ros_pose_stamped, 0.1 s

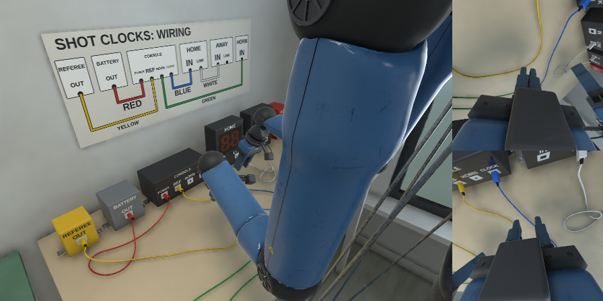R 542 -161 114, 37 10 -92, 0 -99 -11, 31. L 464 -9 97, 23 -46 -86, 41 -76 51, 7. Base. Camera -6 448 640, 63 -61 -49, -71 -71 -3
right_pose: {position: {x: 0.5424, y: -0.1614, z: 0.1137}, orientation: {x: -0.980, y: 0.011, z: -0.190, w: 0.055}}
right_gripper: {position: 0.0309}
left_pose: {position: {x: 0.4637, y: -0.0090, z: 0.0972}, orientation: {x: 0.935, y: 0.234, z: 0.059, w: 0.259}}
left_gripper: {position: 0.0069}
base: {forward: 0.0000, left: 0.0000, turn_left: 0.000}

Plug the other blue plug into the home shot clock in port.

right_pose: {position: {x: 0.5346, y: -0.1243, z: 0.1167}, orientation: {x: -0.967, y: 0.033, z: -0.186, w: 0.169}}
right_gripper: {position: 0.0339}
left_pose: {position: {x: 0.5101, y: -0.0031, z: 0.0846}, orientation: {x: 0.939, y: 0.119, z: 0.038, w: 0.321}}
left_gripper: {position: 0.0000}
base: {forward: 0.0001, left: 0.0000, turn_left: 0.000}
